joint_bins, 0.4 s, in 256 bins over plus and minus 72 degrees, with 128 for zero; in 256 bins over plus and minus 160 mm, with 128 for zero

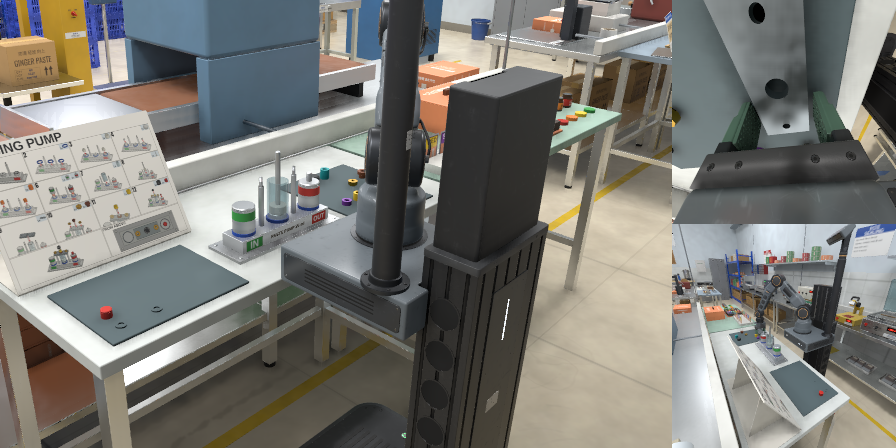R joints 52 40 114 0 26 38, 310 -324 13, 0 0 -100, -100 0 0, 66. Torso joints 510. Base. Camera -704 1056 730, 59 -69 -43, -75 -66 4

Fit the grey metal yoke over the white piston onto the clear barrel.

128 128 128 128 128 128 118 128 128 128 128
